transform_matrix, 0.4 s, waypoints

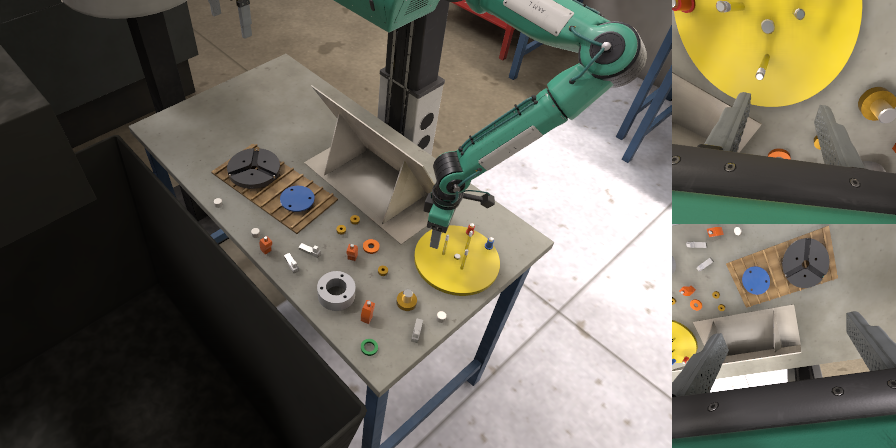R 501 5 1400, 0 0 -100, 0 -100 0, 110. L 303 511 980, -1 0 -100, 90 43 -1, 60. Base. Camera 1043 1001 2023, -42 -50 -76, -76 65 -1
right matrix: 1.000 0.000 -0.002 0.501 0.000 -1.000 -0.002 0.005 -0.002 0.002 -1.000 1.400; gripper: 0.110
left matrix: -0.432 0.902 -0.011 0.303 0.902 0.432 -0.004 0.511 0.001 -0.012 -1.000 0.980; gripper: 0.060
base: 0.000 0.000 0.000

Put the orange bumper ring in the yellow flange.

right matrix: 1.000 0.000 -0.001 0.501 0.000 -1.000 -0.002 0.005 -0.001 0.002 -1.000 1.400
left matrix: 0.006 1.000 -0.007 0.355 1.000 -0.006 -0.006 0.489 -0.006 -0.007 -1.000 0.976
